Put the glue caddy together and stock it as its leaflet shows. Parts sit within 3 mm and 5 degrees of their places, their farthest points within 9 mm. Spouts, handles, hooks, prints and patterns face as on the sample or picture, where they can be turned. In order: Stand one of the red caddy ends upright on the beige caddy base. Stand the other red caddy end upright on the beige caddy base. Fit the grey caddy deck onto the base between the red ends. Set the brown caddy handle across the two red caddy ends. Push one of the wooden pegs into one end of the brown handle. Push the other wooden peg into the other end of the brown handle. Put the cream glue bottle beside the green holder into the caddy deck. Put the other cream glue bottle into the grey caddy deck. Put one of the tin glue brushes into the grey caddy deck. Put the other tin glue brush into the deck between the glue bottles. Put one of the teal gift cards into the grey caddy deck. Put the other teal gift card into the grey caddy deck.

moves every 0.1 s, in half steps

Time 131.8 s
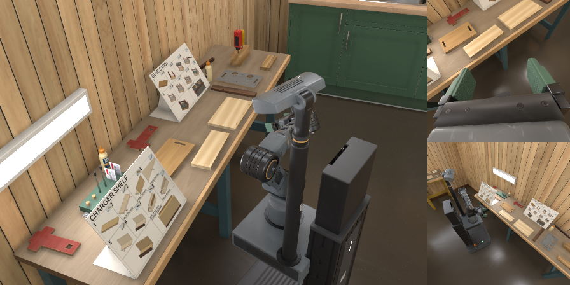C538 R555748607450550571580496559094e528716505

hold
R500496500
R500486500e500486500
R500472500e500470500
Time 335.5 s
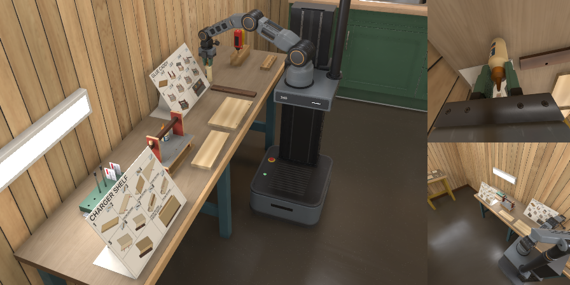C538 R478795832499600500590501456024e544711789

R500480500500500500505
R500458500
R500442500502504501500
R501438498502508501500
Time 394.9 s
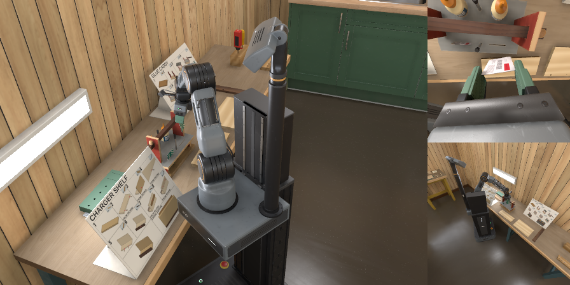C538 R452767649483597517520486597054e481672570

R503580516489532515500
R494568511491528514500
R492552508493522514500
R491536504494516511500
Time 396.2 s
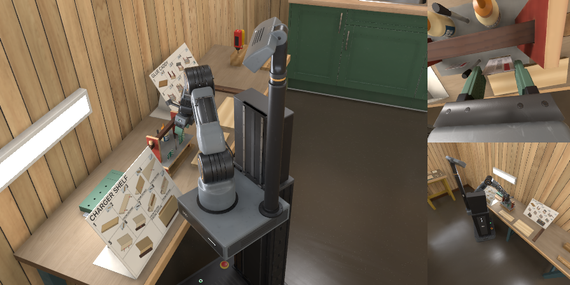C538 R450785652474595514542498591054e480681583

R500518502
R500516500
R500514500
hold
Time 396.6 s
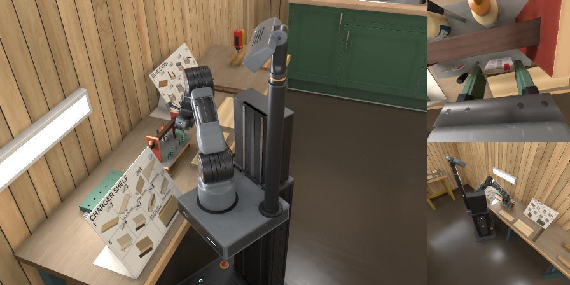C538 R450789652474595514542498591054e479683584

hold
hold
R500514500
R500528500
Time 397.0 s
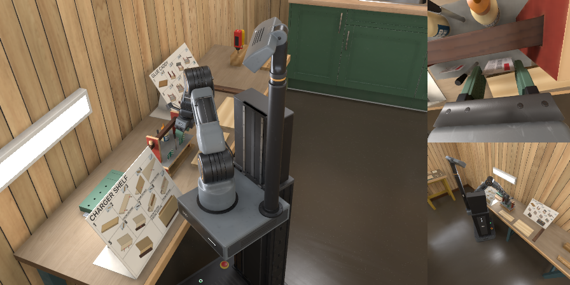C538 R450791652474595514542498591054e479683585

R500538500
R500538500502498500500
R500534500
R500528498
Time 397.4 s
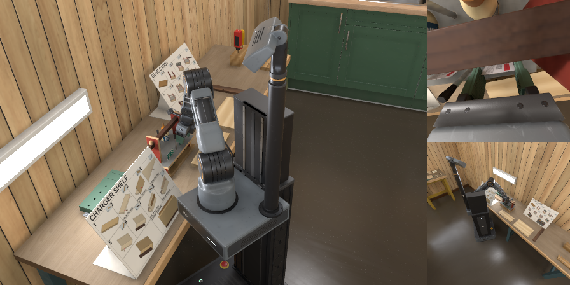C538 R450798652474595515541497591054e478687589

R500522500
R500516500
R500508500
hold
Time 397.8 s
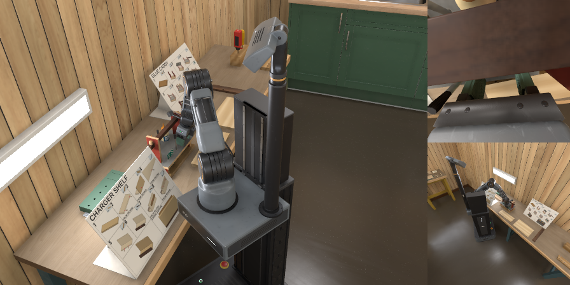C538 R450801652474595515541497591054e478689590

hold
R500502500500500500506
hold
hold
hold
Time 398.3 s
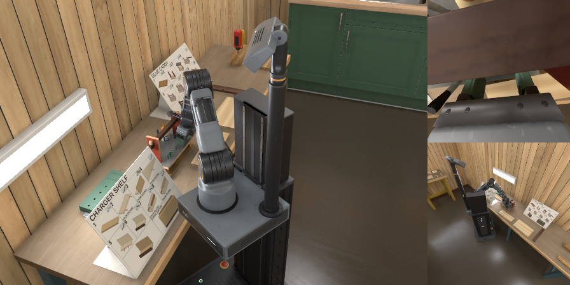C538 R450801652473595515541497591054e478689591

hold
hold
R502492498
R503478497
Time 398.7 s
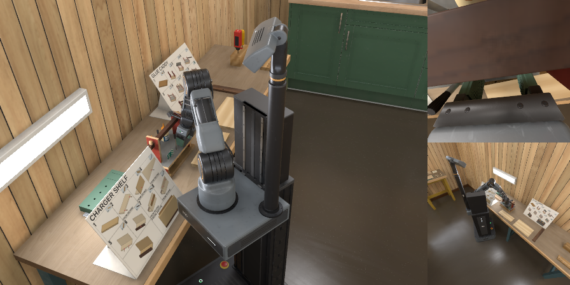C538 R450801652474595515541497591060e478689590

R507464496
R509456496
R509458496
R507468496
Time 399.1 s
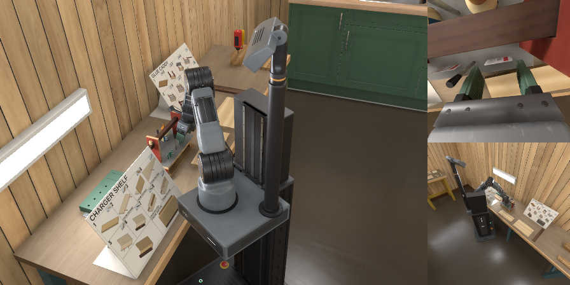C538 R452792651474595515541497591060e480684586

R503480497
hold
R500498500
hold
hold
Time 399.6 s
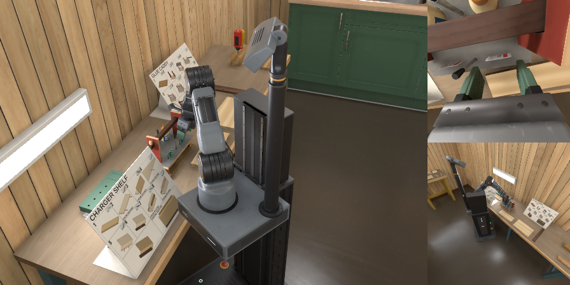C538 R452790651474595515541497591060e480682584

R502480498498500500534
R503458495
R510438479496502501500
R513430458492502502500
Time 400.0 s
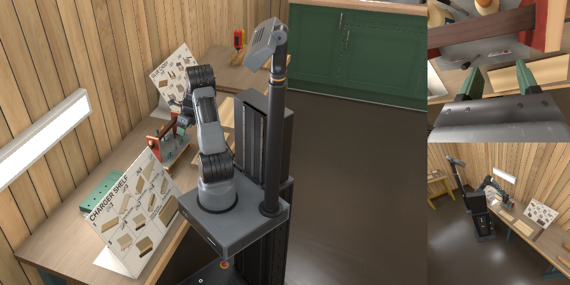C538 R453782649473595513542499591061e482679580

R495428442492494502500
R471432435496486501500
R447438434500480500500
R434442435500476500500
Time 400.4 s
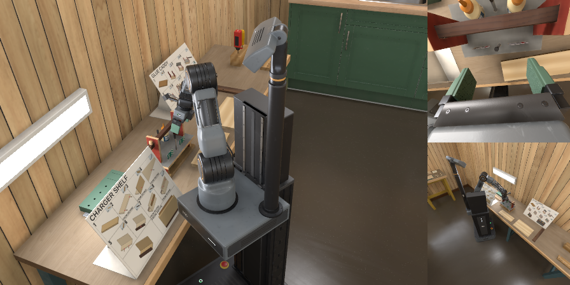C538 R448767636472596509535501594094e483670566

R429446436500474500500
R427448438502474500500
R427450438504474499500
R429452440504476499500
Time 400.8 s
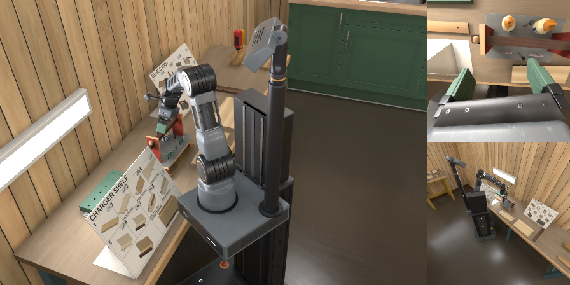C538 R433756623471596505517499599094e482667554

R437456446502478500500
R447464456502480502500
R460474468502486502500
R472480477500490500500
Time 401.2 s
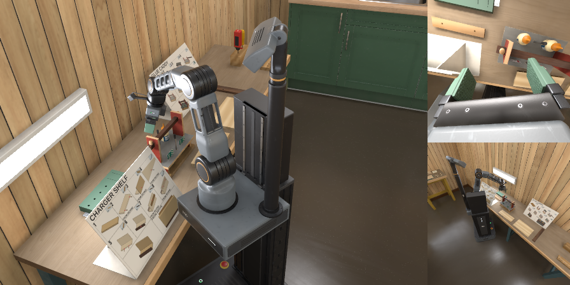C538 R422749613471596504503497600094e482665549

R485490489
hold
hold
R500500500
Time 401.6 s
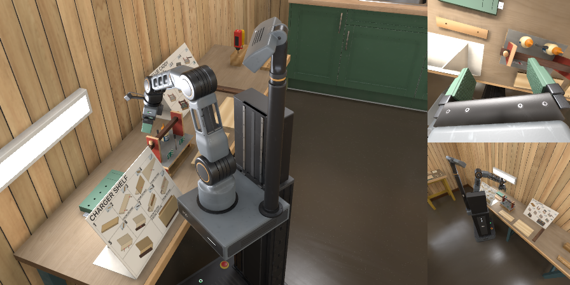C538 R420747611471596503501498600094e482665548

hold
hold
hold
hold
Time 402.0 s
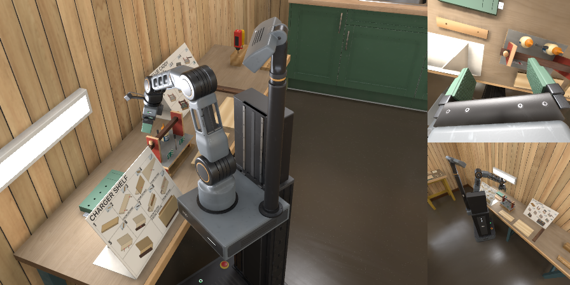C538 R420747611471596502501498600094e482665548

hold
hold
hold
hold
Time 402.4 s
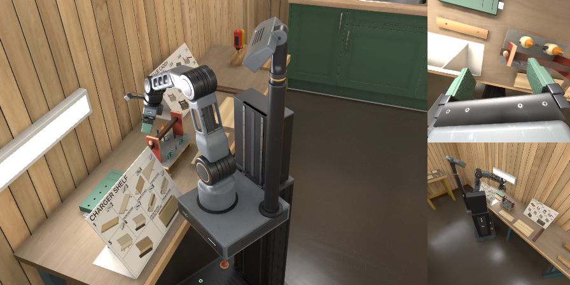C538 R420747611471596502501498600094e482665548

done
